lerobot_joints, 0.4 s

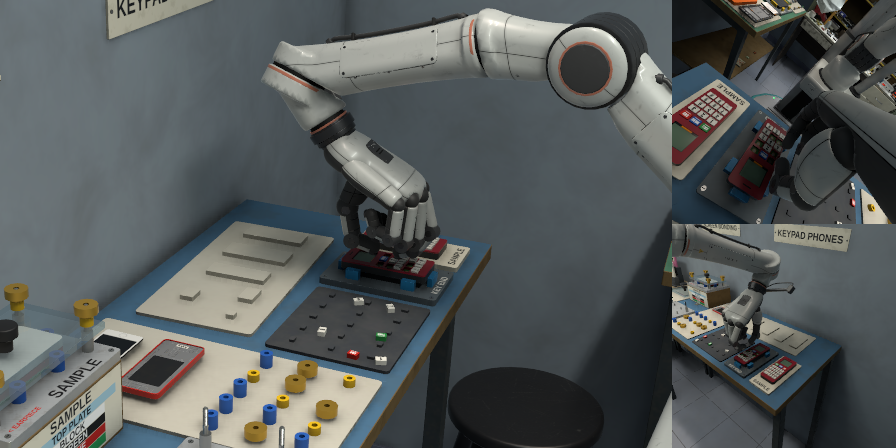R joints 2 43 64 -60 139 115, 608 -63 48, 0 1 -100, -99 -17 0, 5, tips 24 47 154, 25 86 157, 9 61 105, -14 57 94, -30 55 85. Torso joints 425. Base. Camera 42 1292 705, 40 -83 -38, -89 -45 5
{"j1.pos": 1.8, "j2.pos": 43.2, "j3.pos": 64.2, "j4.pos": -60.4, "j5.pos": 139.3, "j6.pos": 115.0, "grip.pos": 4, "thumb_x.pos": 24.0, "thumb_y.pos": 47.4, "thumb_z.pos": 154.4, "index_x.pos": 25.4, "index_y.pos": 86.5, "index_z.pos": 156.7, "middle_x.pos": 8.7, "middle_y.pos": 61.3, "middle_z.pos": 105.4, "ring_x.pos": -14.1, "ring_y.pos": 56.8, "ring_z.pos": 93.7, "little_x.pos": -30.1, "little_y.pos": 55.0, "little_z.pos": 84.6, "t1.pos": 425.0, "forward.pos": 0.0, "left.pos": 0.0, "turn_left.pos": 0.0}

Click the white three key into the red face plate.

{"j1.pos": -6.6, "j2.pos": 41.9, "j3.pos": 68.0, "j4.pos": -61.7, "j5.pos": 130.9, "j6.pos": 110.2, "grip.pos": 4, "thumb_x.pos": 24.1, "thumb_y.pos": 47.2, "thumb_z.pos": 154.3, "index_x.pos": 25.2, "index_y.pos": 86.6, "index_z.pos": 156.7, "middle_x.pos": 8.6, "middle_y.pos": 61.3, "middle_z.pos": 105.5, "ring_x.pos": -14.6, "ring_y.pos": 56.9, "ring_z.pos": 94.2, "little_x.pos": -29.5, "little_y.pos": 55.1, "little_z.pos": 85.0, "t1.pos": 424.9, "forward.pos": 0.0, "left.pos": -0.1, "turn_left.pos": 0.0}
